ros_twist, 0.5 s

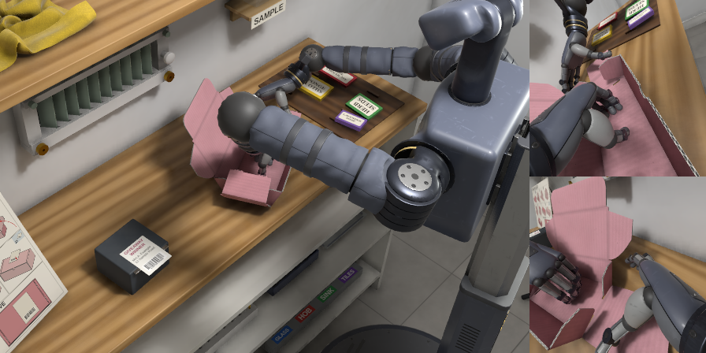R 566 -175 893, -30 70 -65, 92 40 0, 96, tips 16 -36 106, 21 130 107, 4 130 108, -12 131 104, -30 123 85. L 495 -51 877, 0 -1 -100, -26 97 -1, 33, tips 15 -23 124, 21 -71 125, 4 -71 125, -13 -70 121, -27 -71 109. Base. Camera -165 1223 2268, 33 -63 -70, -87 -50 5

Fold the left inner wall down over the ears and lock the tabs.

right_twist: {linear: {x: -0.047, y: 0.053, z: -0.006}, angular: {x: 0.07, y: 0.03, z: 0.04}}
right_gripper: {position: 0.096}
right_thumb: {thumb_x: 0.000, thumb_y: 0.000, thumb_z: 0.000}
right_index: {index_x: 0.000, index_y: 0.000, index_z: 0.000}
right_middle: {middle_x: 0.000, middle_y: 0.000, middle_z: 0.000}
right_ring: {ring_x: 0.000, ring_y: 0.000, ring_z: 0.000}
right_little: {little_x: 0.000, little_y: 0.000, little_z: 0.000}
left_twist: {linear: {x: 0.000, y: 0.000, z: 0.000}, angular: {x: 0.00, y: 0.00, z: 0.00}}
left_gripper: {position: 0.042}
left_thumb: {thumb_x: 0.000, thumb_y: 0.000, thumb_z: 0.000}
left_index: {index_x: 0.000, index_y: 0.005, index_z: 0.000}
left_middle: {middle_x: 0.000, middle_y: 0.003, middle_z: 0.000}
left_ring: {ring_x: 0.000, ring_y: 0.000, ring_z: 0.000}
left_little: {little_x: 0.000, little_y: 0.000, little_z: 0.000}
cmd_vel: {linear: {x: 0.000, y: 0.000}, angular: {z: 0.000}}
